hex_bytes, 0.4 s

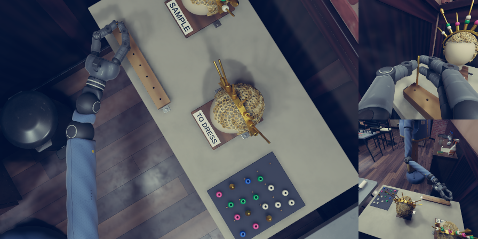R -218 1412 429, 33 0 94, 94 1 -33, 1, tips 0 -12 176, 15 11 178, -15 11 178. Base. Camera 1520, -1 100 9, 100 1 0

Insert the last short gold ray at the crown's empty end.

9AEB4D6256F487D961FFF800800800800800800800800800800800800
